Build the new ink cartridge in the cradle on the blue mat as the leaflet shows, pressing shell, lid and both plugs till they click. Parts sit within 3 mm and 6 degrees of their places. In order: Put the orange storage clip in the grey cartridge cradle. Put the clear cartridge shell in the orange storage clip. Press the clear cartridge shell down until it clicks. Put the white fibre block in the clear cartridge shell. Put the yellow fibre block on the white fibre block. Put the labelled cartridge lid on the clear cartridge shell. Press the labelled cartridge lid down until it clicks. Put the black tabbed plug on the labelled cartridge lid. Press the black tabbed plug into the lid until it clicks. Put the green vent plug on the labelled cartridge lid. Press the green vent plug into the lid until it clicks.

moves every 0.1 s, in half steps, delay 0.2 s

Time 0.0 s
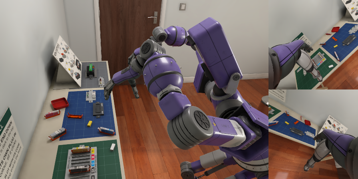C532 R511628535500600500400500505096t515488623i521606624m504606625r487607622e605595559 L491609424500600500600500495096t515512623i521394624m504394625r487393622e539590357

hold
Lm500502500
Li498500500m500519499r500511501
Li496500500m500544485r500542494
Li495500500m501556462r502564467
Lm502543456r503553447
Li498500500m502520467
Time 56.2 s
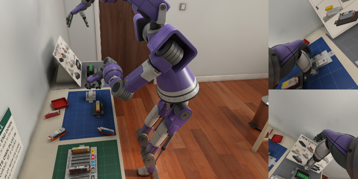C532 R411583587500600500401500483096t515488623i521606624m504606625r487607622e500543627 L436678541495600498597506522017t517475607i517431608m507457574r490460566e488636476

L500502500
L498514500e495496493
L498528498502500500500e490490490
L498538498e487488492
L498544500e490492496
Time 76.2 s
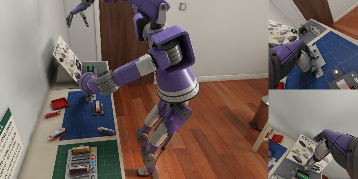C532 R411584587500600500401500483096t515488623i521606624m504606625r487607622e500543627 L431689536499600506515507401000t518464605i519443607m507456572r490460563e471612454

L507474495500480500500t500497501i500504501
L515488493500470500500t500496500
L521496494500464498500t500496500e500486474
L521498494500466498500t500496500i500502500e513516472
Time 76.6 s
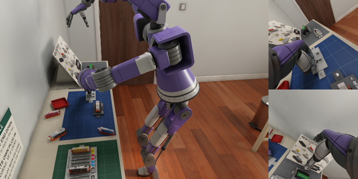C532 R411584587500600500401500483096t515488623i521606624m504606625r487607622e500543627 L432683536498600506524506403000t518462606i519447608m507456574r490460566e468603450

L511500496500478500500t500496500e513520482
Lt500499498i501503498m500500499r500500499
Lt500498498i501504497m500500497r500500497
hold
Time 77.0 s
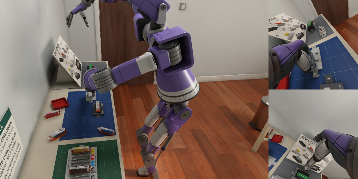C532 R411583587500600500401500483096t515488623i521606624m504606625r487607622e500543627 L435683534497600506542506409000t518459607i519447609m507456574r490459566e470605446

Lm500500497r500500497
L498500500500504500500t500499499i500502499
L494498501500510500500t500503500i499496500m500500501r500500501
L489498502500514500500t500508501i499491500r500500503
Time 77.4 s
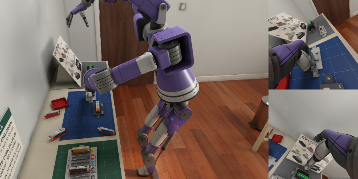C532 R411584587500600500401500483096t515488623i521606624m504606625r487607622e500543627 L435683534497600506542506409000t517460606i519448608m507456571r490459563e470605446

L485498504500516500500t500509501i498489500m499500502r500500504
L484498501500516500500t500507500i499492500m499500502
L485496504502516498500
L491498503502512498500m500500502e501504508
